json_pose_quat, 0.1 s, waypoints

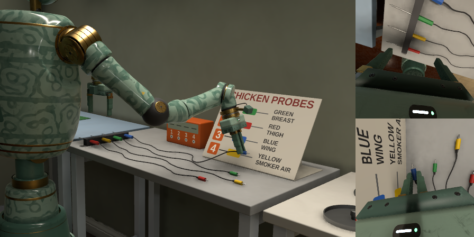R 474 -586 77, 4 -34 -94, -100 -9 -1, 11. L 404 79 152, 0 1 -100, 0 -100 -1, 110. Base. Camera -872 -1364 461, 77 61 -17, 62 -78 1
{"right": {"position": [0.474, -0.586, 0.077], "rotation": [0.112, 0.728, -0.664, 0.132], "gripper": 0.011}, "left": {"position": [0.404, 0.079, 0.152], "rotation": [0.003, -1.000, 0.000, 0.002], "gripper": 0.110}, "base": [0.000, 0.000, 0.000]}

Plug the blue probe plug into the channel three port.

{"right": {"position": [0.478, -0.532, 0.088], "rotation": [0.096, 0.798, -0.578, 0.138], "gripper": 0.000}, "left": {"rotation": [0.000, -1.000, 0.000, 0.000]}, "base": [0.000, 0.000, -0.001]}
